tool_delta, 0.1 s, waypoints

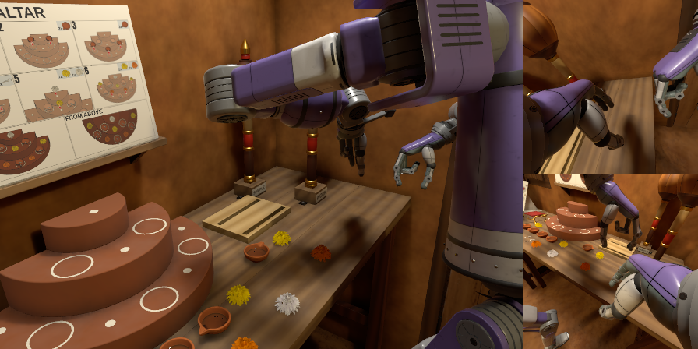R 380 396 918, -16 91 -39, -93 0 38, 28, tips 15 17 124, 15 77 126, 6 43 75, -10 40 66. L 246 359 950, 17 99 -1, -3 0 -100, 60, tips 15 -9 124, 23 -84 126, 7 -85 125, -10 -41 66. Base. Camera 562, -1 37 93, 100 2 0

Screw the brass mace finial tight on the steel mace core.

R500500500500500500499t500500500m500501500r500500501 L491501556502501490501t501500500i501500500r500500499 B500500500
